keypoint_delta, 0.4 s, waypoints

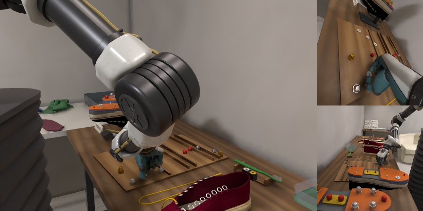R -46 413 753, 0 100 1, 14 -1 99, 7, tips 17 28 107, 18 58 108, 7 43 71, -10 40 63, -21 39 57. Base. Camera 418, 0 24 97, 100 1 0

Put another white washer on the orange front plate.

R500495501501499506499499492t500502498i501494498m500500496r500500496l500500497 B500500500
